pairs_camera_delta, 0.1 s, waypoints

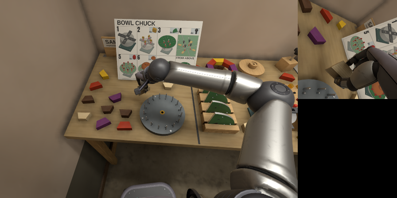R -29 -50 623, 0 58 82, -54 -69 49, 16, tips 13 18 104, 12 57 105, 6 37 55, -8 34 49. Base. Head -6 54. Camera 1440, 0 -58 -81

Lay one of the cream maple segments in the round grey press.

position x=+85 y=+49 z=-33 rotation rx=-0.5 ry=-10.9 rz=-15.1 grip=-14 thumb thumb_x=+2 thumb_y=+17 thumb_z=-4 index index_x=+3 index_y=-18 index_z=-6 middle middle_x=+0 middle_y=+1 middle_z=-2 ring ring_x=+0 ring_y=+1 ring_z=-2 | base forward=+0 left=+0 turn_left=+0.0 | head pan=+0.8 tilt=-0.5
